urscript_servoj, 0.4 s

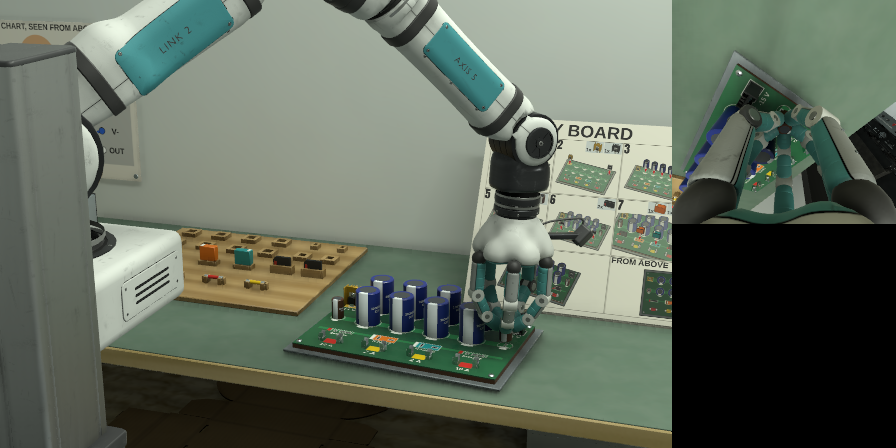R joints 46 48 86 0 50 156, 475 -423 52, -4 4 -100, -93 37 6, 10, tips 0 -12 145, 13 -4 145, 8 11 146, -8 11 146, -12 -4 145. Torso joints 702. Base. Camera -863 -684 607, 89 34 -30, 35 -94 -1
servoj([0.7961, 0.8371, 1.4996, -0.0004, 0.8648, 2.7242])
rq_move(238)
set_thumb([0.000, -0.012, 0.145])
set_index([0.013, -0.004, 0.145])
set_middle([0.008, 0.011, 0.146])
set_ring([-0.008, 0.011, 0.146])
set_little([-0.012, -0.004, 0.145])
set_torso([0.702])
set_base([0.000, 0.000, 0.0000])

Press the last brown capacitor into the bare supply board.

servoj([0.7944, 0.8555, 1.4967, 0.0004, 0.8487, 2.7239])
rq_move(181)
set_thumb([0.000, 0.023, 0.113])
set_index([-0.031, 0.011, 0.091])
set_middle([-0.019, -0.030, 0.089])
set_ring([0.021, -0.028, 0.091])
set_little([0.033, 0.010, 0.091])
set_base([0.000, 0.000, 0.0001])
